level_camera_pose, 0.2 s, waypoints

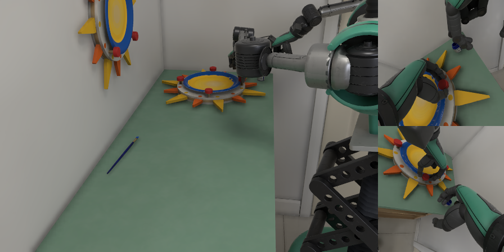R 333 500 1466, 0 100 0, -86 0 52, 43, tips 14 17 124, 24 76 125, 7 76 125, -10 40 66, -21 39 60. L 196 543 1455, 0 100 0, -1 0 -100, 27, tips 15 -25 124, 24 -66 125, 6 -67 125, -10 -43 56, -22 -42 51. Base. Camera 603, -1 46 89, 100 3 0
R583625617500600500414500552043t500500500i500500500m500500500r500500500l500500500 L549636614500600500499500400027t500500500i500500500m500500500r500500500l500500500 B500500500

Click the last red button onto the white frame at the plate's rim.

Ri500501500m500501500r500500499l500500499 L549634613500600500499500400039t500507500i500492500m500492500r500501502l500501501
